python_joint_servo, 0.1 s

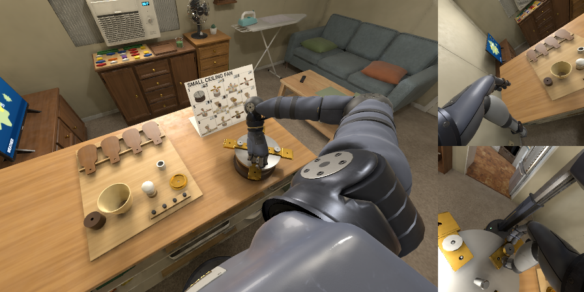R joints 34 78 -56 98 -76 96 46, 312 -426 140, 1 0 -100, -86 50 0, 36, tips 15 21 124, 24 72 125, 7 72 125, -10 40 66, -21 39 59. L joints 65 94 -36 138 86 -82 46, 380 331 432, 0 0 -100, -100 0 0, 96, tips 15 12 123, 21 -106 124, 4 -106 125, -13 -107 122, -28 -104 102. Torso joints 866. Base. Head -40 50. Camera 109 -49 715, 49 -41 -77, -64 -77 0
right.servo_j([0.593, 1.356, -0.977, 1.710, -1.333, 1.670, 0.802])
right.gripper.move(0.036)
right.move_thumb(0.015, 0.021, 0.124)
right.move_index(0.024, 0.072, 0.125)
right.move_middle(0.007, 0.072, 0.125)
right.move_ring(-0.010, 0.040, 0.066)
right.move_little(-0.021, 0.039, 0.059)
left.servo_j([1.127, 1.637, -0.630, 2.412, 1.499, -1.429, 0.811])
left.gripper.move(0.096)
left.move_thumb(0.015, 0.012, 0.123)
left.move_index(0.021, -0.106, 0.124)
left.move_middle(0.004, -0.106, 0.125)
left.move_ring(-0.013, -0.107, 0.122)
left.move_little(-0.028, -0.104, 0.102)
torso.move(0.866)
base.move(0.000, 0.000, 0.000)
head.move(-0.695, 0.880)

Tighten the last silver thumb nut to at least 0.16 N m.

right.servo_j([0.637, 1.289, -1.003, 1.763, -1.512, 1.825, 0.598])
right.gripper.move(0.029)
right.move_thumb(0.015, 0.025, 0.124)
right.move_index(0.024, 0.069, 0.125)
right.move_middle(0.006, 0.068, 0.125)
right.move_little(-0.020, 0.039, 0.059)
left.servo_j([1.128, 1.638, -0.630, 2.413, 1.500, -1.429, 0.812])
head.move(-0.694, 0.880)
